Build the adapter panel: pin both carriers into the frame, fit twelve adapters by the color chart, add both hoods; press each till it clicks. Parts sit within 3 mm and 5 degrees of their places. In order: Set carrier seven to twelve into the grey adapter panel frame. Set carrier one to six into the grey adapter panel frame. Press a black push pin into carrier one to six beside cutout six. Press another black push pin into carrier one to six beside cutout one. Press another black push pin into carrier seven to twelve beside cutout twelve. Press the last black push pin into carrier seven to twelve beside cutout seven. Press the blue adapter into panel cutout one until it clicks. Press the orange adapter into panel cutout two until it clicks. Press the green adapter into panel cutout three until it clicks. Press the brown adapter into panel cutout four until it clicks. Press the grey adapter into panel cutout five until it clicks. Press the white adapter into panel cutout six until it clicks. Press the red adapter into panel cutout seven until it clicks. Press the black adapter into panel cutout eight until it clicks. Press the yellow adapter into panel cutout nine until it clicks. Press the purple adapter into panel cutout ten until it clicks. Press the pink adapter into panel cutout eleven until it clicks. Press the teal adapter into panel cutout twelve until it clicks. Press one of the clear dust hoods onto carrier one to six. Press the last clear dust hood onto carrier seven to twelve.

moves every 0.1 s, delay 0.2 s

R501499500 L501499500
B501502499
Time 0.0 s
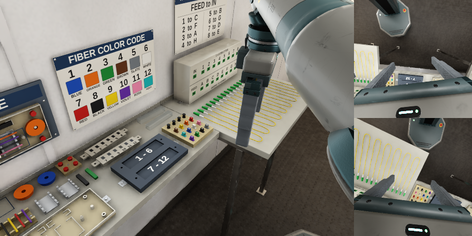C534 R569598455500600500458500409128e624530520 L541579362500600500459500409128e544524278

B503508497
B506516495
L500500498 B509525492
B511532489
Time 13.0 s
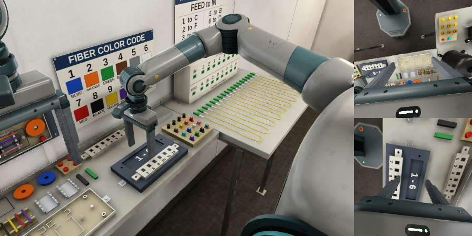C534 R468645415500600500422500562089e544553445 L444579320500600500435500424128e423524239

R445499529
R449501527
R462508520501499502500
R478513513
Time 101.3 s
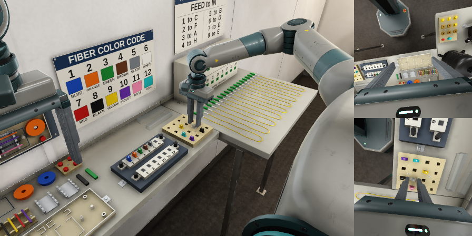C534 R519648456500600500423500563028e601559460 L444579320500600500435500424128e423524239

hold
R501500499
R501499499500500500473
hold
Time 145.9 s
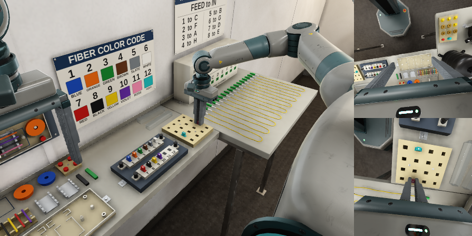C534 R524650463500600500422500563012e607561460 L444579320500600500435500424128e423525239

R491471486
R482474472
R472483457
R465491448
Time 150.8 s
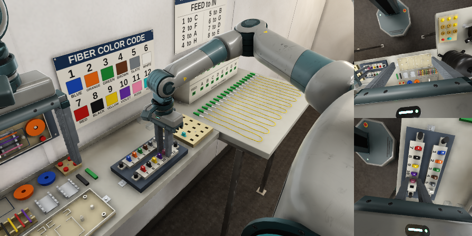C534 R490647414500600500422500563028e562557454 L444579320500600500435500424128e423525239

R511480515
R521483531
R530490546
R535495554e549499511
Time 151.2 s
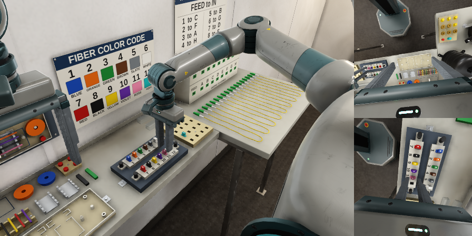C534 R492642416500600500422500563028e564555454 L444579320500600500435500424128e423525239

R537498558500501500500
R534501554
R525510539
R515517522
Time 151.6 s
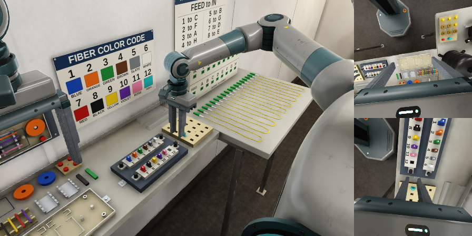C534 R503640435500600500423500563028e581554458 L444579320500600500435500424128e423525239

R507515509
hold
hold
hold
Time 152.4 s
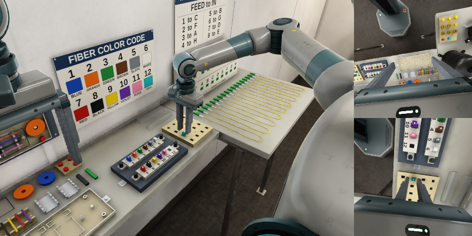C534 R508645443500600500423500564028e589558460 L444579320500600500435500424128e423525239

R500514499
R501512500
hold
hold
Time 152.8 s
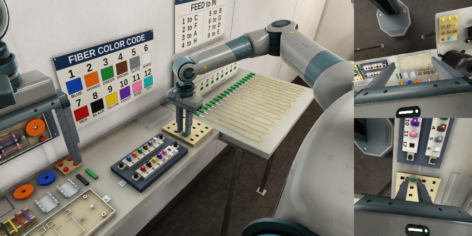C534 R508649443500600500422500563028e589559460 L444579320500600500435500424128e423525239

R501500499
R501500499500500500473
hold
hold
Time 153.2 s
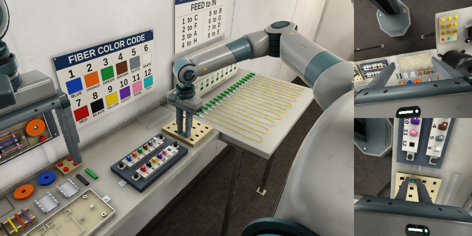C534 R508650443500600500422500563022e589560460 L444579320500600500435500424128e423525239

hold
R500497499
R500487499
R499477498e498486499
R495471489
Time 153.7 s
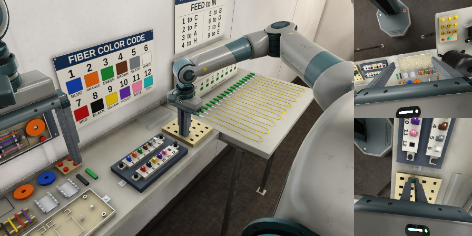C534 R508649443500600500422500563012e589560460 L444579320500600500435500424128e423525239

R489474477
R481483463
R476491456
R474497452
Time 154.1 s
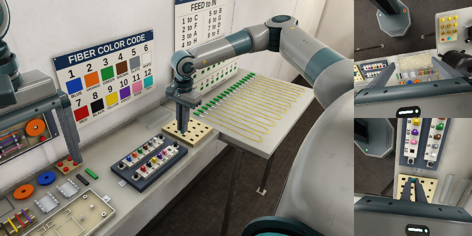C534 R506641438500600500422500563012e587556459 L444579320500600500435500424128e423525239

R475500454
R481504464
R488508475e478503495
R495507487
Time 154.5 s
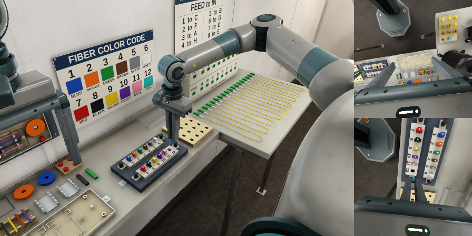C534 R496640422501600500422500563012e571555456 L444579320500600500435500424128e423525239

hold
hold
hold
hold
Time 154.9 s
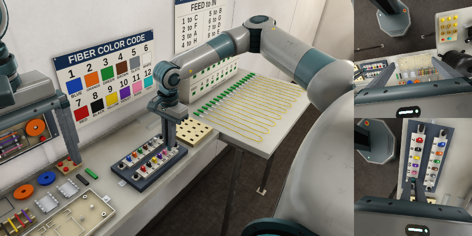C534 R495642418500600500422500563012e568555456 L444579320500600500435500424128e423525239

hold
R501502500
R501504500
R501509500
R501512499
R501516499
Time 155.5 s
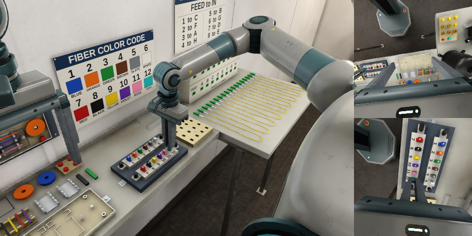C534 R494644418500600500422500563012e568556456 L444579320500600500435500424128e423525239

R501519499
R501519499
R501517499
R501509499
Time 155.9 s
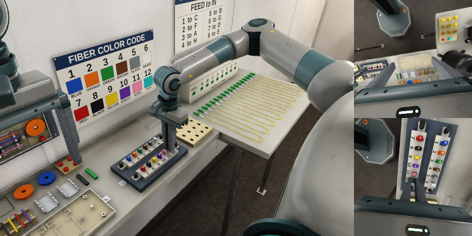C534 R494647419500600501422500563012e568558456 L444579320500600500435500424128e423525239

R501503499
R501500499
R501498499
R501497499
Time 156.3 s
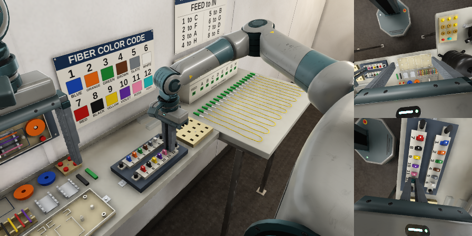C534 R494647419500600500422500563012e568558456 L444580320500600500435500424128e423525239

hold
hold
hold
hold
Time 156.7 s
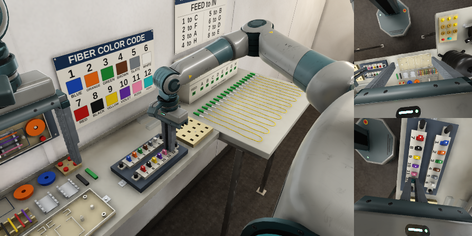C534 R494647419500600500422500563012e568558456 L444579320500600500435500424128e423525239

R501499499
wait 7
R501499500500500500516
hold
hold
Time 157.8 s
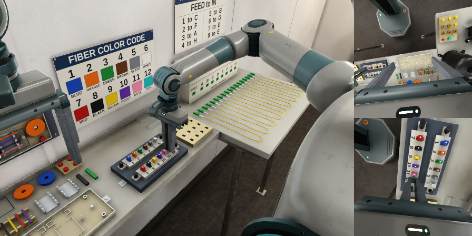C534 R494647419500600500422500563012e568558456 L444579320500600500435500424128e423525239

hold
R501498499
R501490499
R500483503
R497480519500500501500
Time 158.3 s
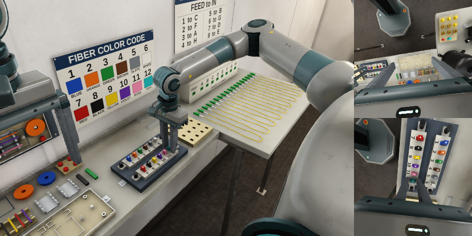C534 R494646418501600500422500563028e568558456 L444579320500600500435500424128e423525239

R493483537500500501519
R489489554
R487495563500500500500
R486498568
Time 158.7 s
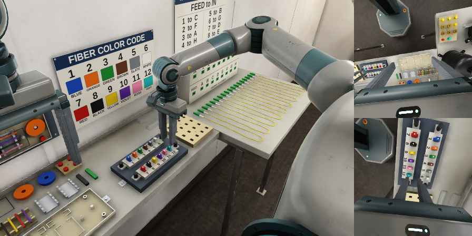C534 R492640428500600500422500563047e571556456 L444579320500600500435500424128e423525239

R486500569e495504499
R485499569
R485500568
R486504564501499500500
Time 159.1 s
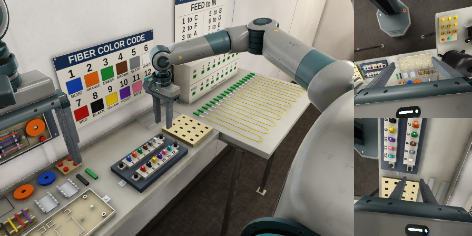C534 R487640449500600499422501563047e571557457 L444579320500600500435500424128e423525239

R489511555
R493520535
R497524517
R499518504
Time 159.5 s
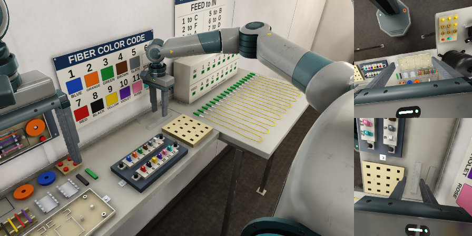C534 R482643472501600499422501562047e565561455 L444579320500600500435500424128e423525239

hold
hold
R501500499
hold
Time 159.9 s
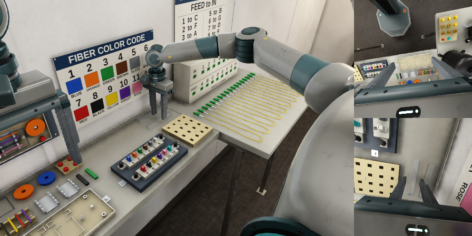C534 R482648473500600500422500562047e564564455 L444579320500600500435500424128e423525239

R501502500
R501508500
R501514500
R501516499
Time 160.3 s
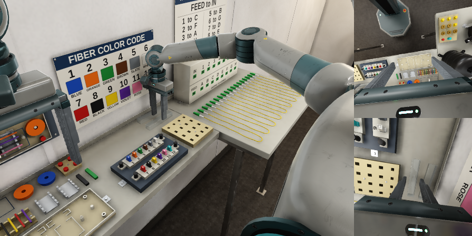C534 R482649473500600500422500562047e564564455 L444579320500600500435500424128e423525239

R501514499
R501508499
hold
hold
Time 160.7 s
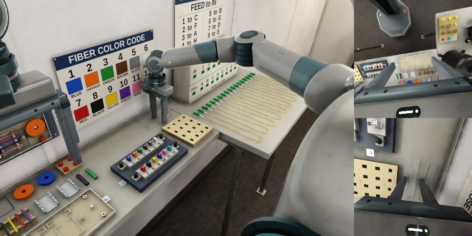C534 R482654473500600500422500562047e563567454 L444579320500600500435500424128e423525239

R501499499500500500475
hold
hold
hold
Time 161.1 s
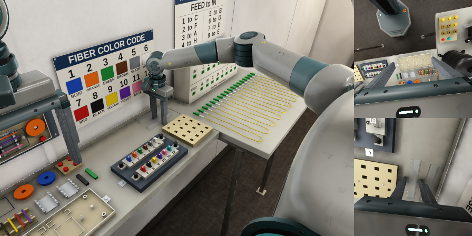C534 R482654473500600500422500562030e563567454 L444579320500600500435500424128e423525239

R501496500
R501485500
R501471497500500501490
R499459488
R496455476e500474499
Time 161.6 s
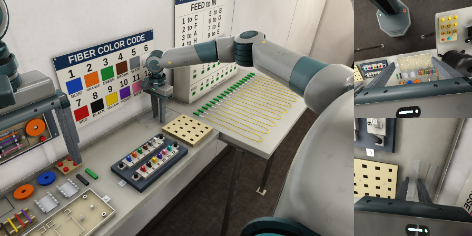C534 R482652473500600500422500562028e563567454 L444579320500600500435500424128e423525239

R492467458
R489482444500501499500
R487494435
R487498432
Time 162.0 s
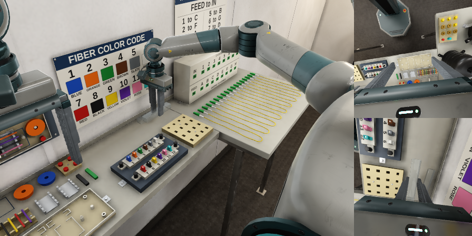C534 R480639464499600500422499562028e565559455 L444579320500600500435500424128e423525239

R487499432
R487499431
R487499432e472496488
R488500436
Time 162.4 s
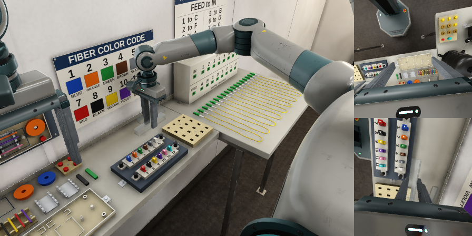C534 R475639441500600501422500563028e559556453 L444579320500600500435500424128e423525239

R491504449
R495508465
R498508481
hold
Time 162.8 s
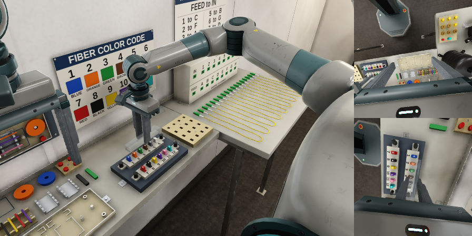C534 R471640419500600500422500563028e549555448 L444579320500600500435500424128e423525239

hold
hold
hold
hold
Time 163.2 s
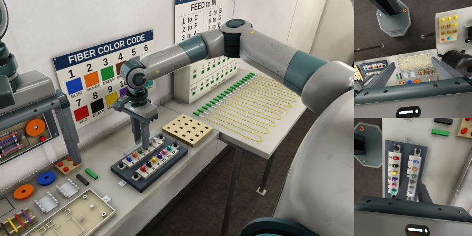C534 R471641417500600500422500563028e548556448 L444579320500600500435500424128e423525239

hold
hold
R502498501
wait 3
R501502500
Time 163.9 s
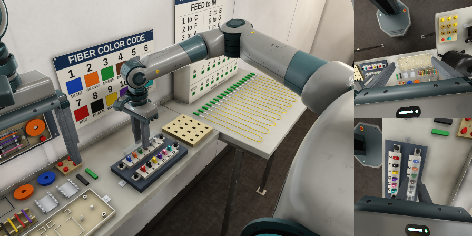C534 R471641417500600500422500563028e548556448 L444579320500600500435500424128e423525239

R501505500
R501510500
R501515500
R502521500
R502524500
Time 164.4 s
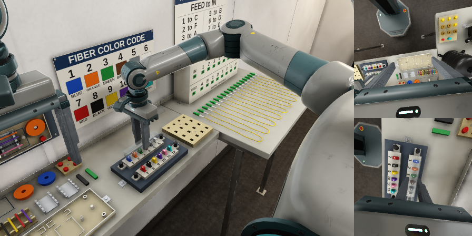C534 R471643417500600500422500563028e548557448 L444579320500600500435500424128e423525239

R502520500
R502518500
R502511500
R502503500
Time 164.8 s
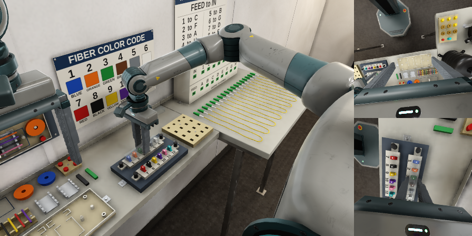C534 R470647417500600500422500563028e547560448 L444579320500600500435500424128e423525239

R502499500
R502497500
hold
hold
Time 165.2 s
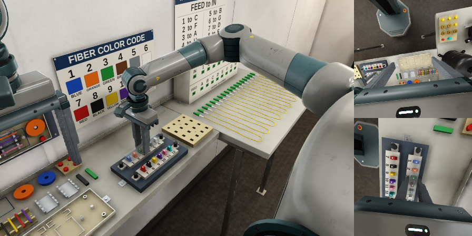C534 R470647418500600500422500563028e548560448 L444580320500600500435500424128e423525239

hold
hold
hold
R502499500
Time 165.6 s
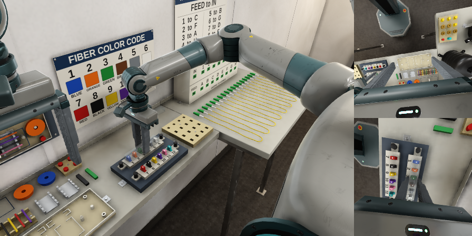C534 R470647418500600500422500563028e548560448 L444579320500600500435500424128e423525239

hold
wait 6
R501499500500500500514
hold
hold
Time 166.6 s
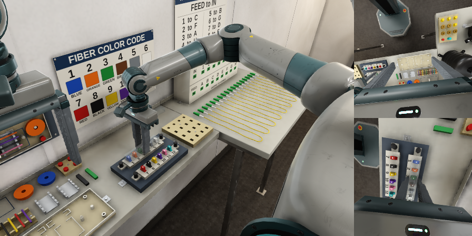C534 R471647417500600500422500563029e548560448 L444579320500600500435500424128e423525239

R502492499
R502482500
R503476510500501501500
R504477526501501501540
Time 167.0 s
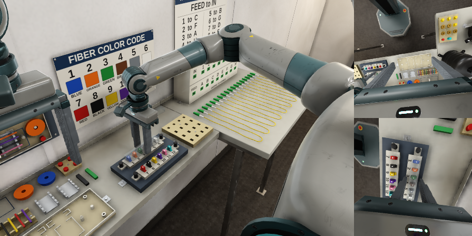C534 R471646417500600500422500563042e548560448 L444579320500600500435500424128e423525239

R506485544501502501540
R507492557501502501537
R509497564
R509499566500502501500
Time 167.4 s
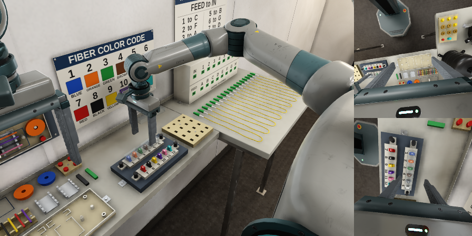C534 R472639430499600501424499564085e554556450 L444579320500600500435500424128e423525239

R509499566501502501500
R509499565501503501500
R509499565e505503502
R509500566502503501500
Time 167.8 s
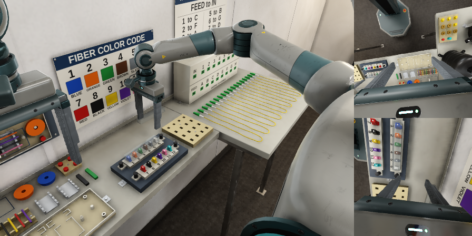C534 R474639453498600501425498566085e560558453 L444579320500600500435500424128e423525239

R508504561
R507511551502502501500
R504519535
R502524518
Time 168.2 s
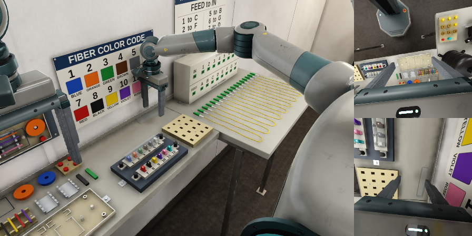C534 R476640472498600501427497568085e561559454 L444579320500600500435500424128e423525239

R501521506
R501512500
R501504499
hold
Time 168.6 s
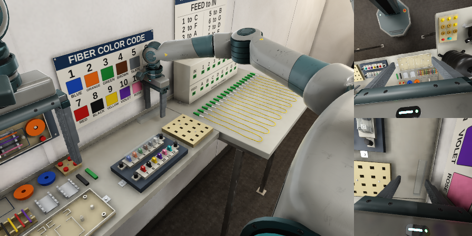C534 R477647479498600502427497569085e560565453 L444579320500600500435500424128e423525239

hold
hold
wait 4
R500506499
R500514500
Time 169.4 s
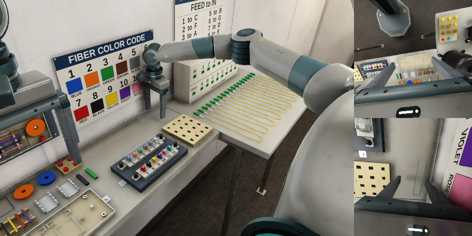C534 R477648479497600502427496568085e560565453 L444579320500600500435500424128e423525239

R500518500
R501516500
R503509497499500499500
R505504495498500498500
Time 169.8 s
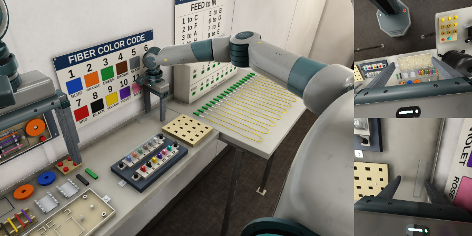C534 R477652479498600502427497569085e559567453 L444579320500600500435500424128e423525239

R504500496498500498500
hold
R501499499
R501499499500500500460
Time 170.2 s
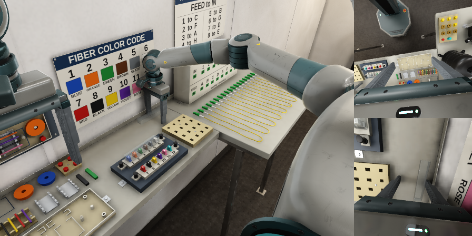C534 R478654478499600500427499569085e558568453 L444579320500600500435500424128e423525239

R501498499500500500460
R501498499500500500460
R501498499500500500477
hold
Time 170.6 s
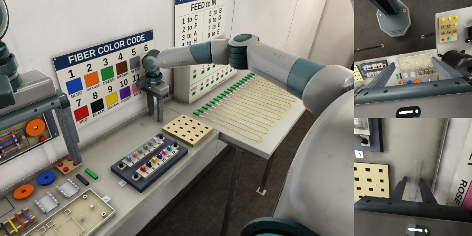C534 R478654478500600500427500569032e558569452 L444579320500600500435500424128e423525239

hold
R502497500
R502486500
R502473499500500500490
R502460491
R502457481
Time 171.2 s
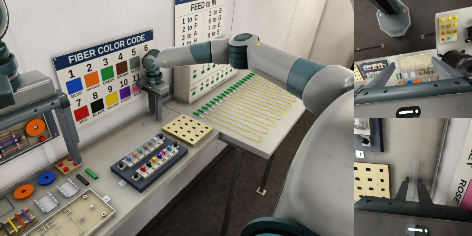C534 R478653478500600500427500569028e558568453 L444579320500600500435500424128e423525239

R504466464
R505480450499499499500
R507493440499498499500e509490502
R506497437e505493501
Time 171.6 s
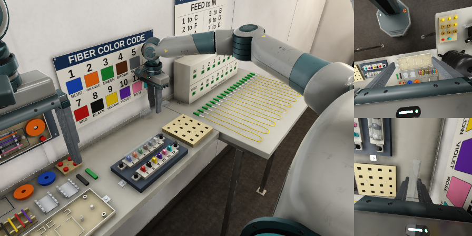C534 R478639470500600501427499569028e563559454 L444579320500600500435500424128e423525239

R506499436499498500500e502493500
R506500436499498500500
R506500436499498500500
R506499436499498500500
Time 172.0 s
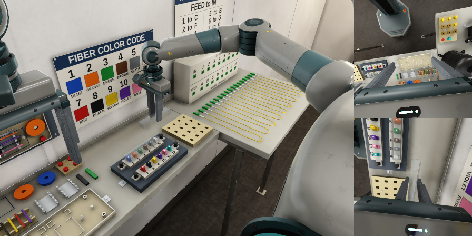C534 R480638452500600501426499567028e564557455 L444579320500600500435500424128e423525239

R507499436
R507499436499498500500
R506499437
R506500440499498500500
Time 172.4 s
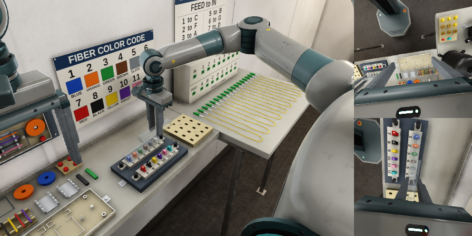C534 R482638428500600501424499565028e562555453 L444579320500600500435500424128e423525239

R505504453e479499491
R504508467
R503508483
hold
